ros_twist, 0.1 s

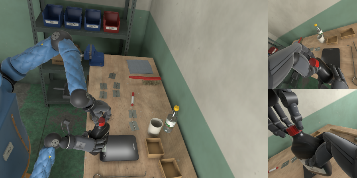R 484 69 184, 54 70 -46, 79 -61 0, 50, tips 17 13 124, 27 80 125, 6 80 125, -15 79 121. L 492 74 294, 0 -1 -100, -76 -65 0, 30, tips 18 -24 123, 26 -69 125, 6 -70 124, -14 -63 121. Camera 441 -541 1028, 21 74 -64, 98 -13 17

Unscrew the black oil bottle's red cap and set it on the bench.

right_twist: {linear: {x: -0.006, y: 0.004, z: -0.002}, angular: {x: -0.01, y: 0.02, z: -0.30}}
right_gripper: {position: 0.035}
right_thumb: {thumb_x: 0.000, thumb_y: 0.000, thumb_z: 0.000}
right_index: {index_x: 0.000, index_y: 0.000, index_z: 0.000}
right_middle: {middle_x: 0.000, middle_y: 0.000, middle_z: 0.000}
right_ring: {ring_x: 0.000, ring_y: 0.000, ring_z: 0.000}
left_twist: {linear: {x: 0.000, y: 0.000, z: 0.000}, angular: {x: 0.00, y: -0.02, z: 0.70}}
left_gripper: {position: 0.014}
left_thumb: {thumb_x: 0.000, thumb_y: 0.000, thumb_z: 0.000}
left_index: {index_x: 0.000, index_y: 0.000, index_z: 0.000}
left_middle: {middle_x: 0.000, middle_y: 0.000, middle_z: 0.000}
left_ring: {ring_x: 0.000, ring_y: 0.000, ring_z: 0.000}
